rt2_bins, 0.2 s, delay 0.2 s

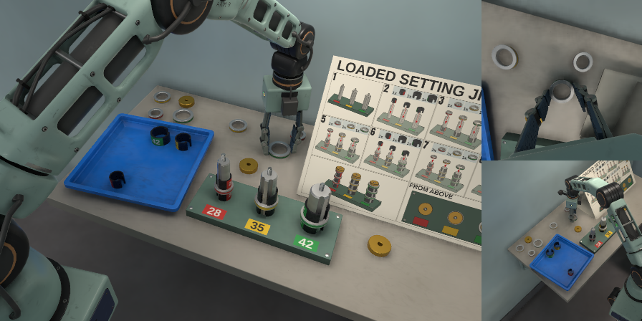R 580 -288 22, 1 -1 -100, 33 -94 1, 55. Base. Camera -133 -333 653, 70 14 -70, 22 -98 2

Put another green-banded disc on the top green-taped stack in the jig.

0 128 128 135 128 128 128 171 128 128 128
